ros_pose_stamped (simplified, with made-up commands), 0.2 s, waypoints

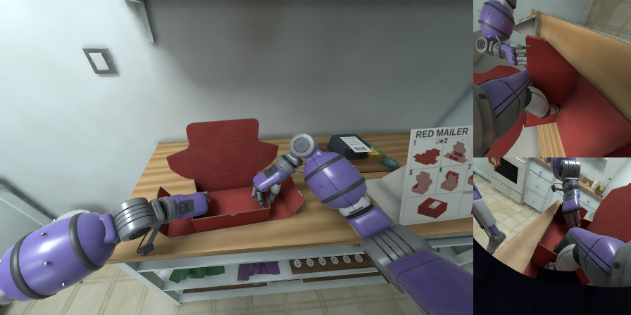R 457 -121 36, -14 -1 -99, -7 100 0, 0, tips 17 38 125, 21 52 125, 2 51 125, -13 51 122. L 483 100 22, 70 3 -72, -6 100 -2, 0, tips 16 -41 124, 20 -54 125, 4 -53 125, -12 -52 121. Base. Head -4 40. Camera 161 -6 489, 76 -5 -64, -7 -100 0
right_pose: {position: {x: 0.4567, y: -0.1210, z: 0.0363}, orientation: {x: 0.035, y: -0.997, z: 0.001, w: 0.071}}
right_gripper: {position: 0.0000}
right_thumb: {thumb_x: 0.0166, thumb_y: 0.0379, thumb_z: 0.1248}
right_index: {index_x: 0.0211, index_y: 0.0516, index_z: 0.1255}
right_middle: {middle_x: 0.0025, middle_y: 0.0513, middle_z: 0.1248}
right_ring: {ring_x: -0.0127, ring_y: 0.0506, ring_z: 0.1219}
left_pose: {position: {x: 0.4828, y: 0.0995, z: 0.0222}, orientation: {x: -0.031, y: 0.926, z: 0.003, w: 0.377}}
left_gripper: {position: 0.0000}
left_thumb: {thumb_x: 0.0157, thumb_y: -0.0409, thumb_z: 0.1239}
left_index: {index_x: 0.0195, index_y: -0.0540, index_z: 0.1251}
left_middle: {middle_x: 0.0039, middle_y: -0.0526, middle_z: 0.1254}
left_ring: {ring_x: -0.0123, ring_y: -0.0515, ring_z: 0.1212}
base: {forward: 0.0000, left: 0.0000, turn_left: 0.000}
head: {pan: -0.072, tilt: 0.699}

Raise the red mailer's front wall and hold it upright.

right_pose: {position: {x: 0.4573, y: -0.1208, z: 0.0352}, orientation: {x: 0.034, y: -0.997, z: 0.001, w: 0.068}}
right_gripper: {position: 0.0004}
right_thumb: {thumb_x: 0.0171, thumb_y: 0.0367, thumb_z: 0.1238}
right_index: {index_x: 0.0209, index_y: 0.0536, index_z: 0.1246}
right_middle: {middle_x: 0.0014, middle_y: 0.0530, middle_z: 0.1239}
right_ring: {ring_x: -0.0122, ring_y: 0.0530, ring_z: 0.1218}
left_pose: {position: {x: 0.4823, y: 0.1015, z: 0.0171}, orientation: {x: -0.030, y: 0.921, z: 0.004, w: 0.388}}
left_thumb: {thumb_x: 0.0178, thumb_y: -0.0531, thumb_z: 0.1196}
left_index: {index_x: 0.0207, index_y: -0.0460, index_z: 0.1224}
left_middle: {middle_x: 0.0042, middle_y: -0.0490, middle_z: 0.1233}
left_ring: {ring_x: -0.0120, ring_y: -0.0496, ring_z: 0.1202}
base: {forward: 0.0000, left: 0.0001, turn_left: 0.000}
